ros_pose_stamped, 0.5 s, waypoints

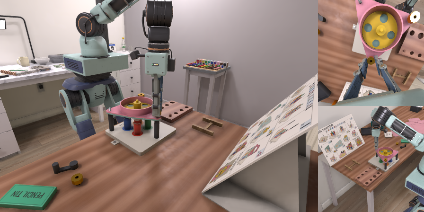R 549 -94 911, 0 0 -100, -53 85 0, 26. Base. Camera 895 -495 1153, -59 70 -40, 76 65 2
pose: {position: {x: 0.5488, y: -0.0937, z: 0.9114}, orientation: {x: 0.274, y: -0.962, z: 0.000, w: 0.000}}
gripper: {position: 0.0262}
base: {forward: 0.0000, left: 0.0000, turn_left: 0.000}

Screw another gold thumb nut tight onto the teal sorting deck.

pose: {position: {x: 0.5476, y: -0.0959, z: 0.9119}, orientation: {x: 0.099, y: -0.995, z: 0.005, w: 0.002}}
gripper: {position: 0.0207}
